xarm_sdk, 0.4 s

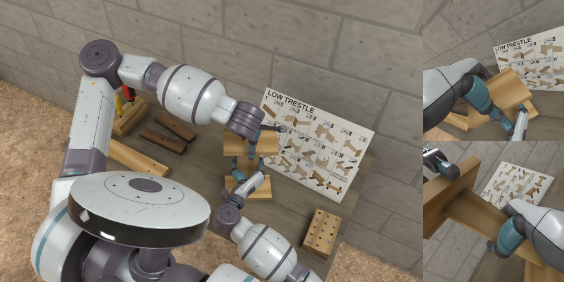R 663 55 152, 75 66 -1, 66 -75 -1, 25, tips 22 29 150, 30 82 151, 7 68 151. L 634 23 298, 2 -1 -100, -88 -48 -2, 97, tips 22 2 155, 30 -116 155, 6 -116 154. Base. Camera -73 -300 1222, 53 36 -77, 51 -86 -4
right.set_servo_cartesian([663.1, 55.2, 151.7, -135.1, -89.4, -3.8])
right.set_gripper_position(181)
right.move_thumb(21.9, 29.2, 149.6)
right.move_index(29.9, 82.1, 151.5)
right.move_middle(6.9, 67.7, 151.3)
left.set_servo_cartesian([634.4, 22.7, 297.9, -179.1, -1.0, -61.4])
left.set_gripper_position(695)
left.move_thumb(21.6, 2.0, 154.6)
left.move_index(30.0, -115.7, 155.1)
left.move_middle(5.9, -115.7, 154.1)
base.move(0.0, 0.0, 0.0)

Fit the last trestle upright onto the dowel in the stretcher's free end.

right.set_servo_cartesian([663.3, 55.3, 151.9, -170.2, -89.3, 31.3])
right.set_gripper_position(71)
right.move_thumb(26.3, 72.3, 134.5)
right.move_index(29.5, 64.8, 147.5)
right.move_middle(7.1, 57.8, 147.3)
left.set_servo_cartesian([633.1, 23.1, 289.0, -180.0, -0.7, -61.4])
left.set_gripper_position(589)
left.move_thumb(23.6, -53.1, 150.6)
left.move_index(29.0, -79.8, 153.2)
left.move_middle(6.6, -96.1, 153.2)
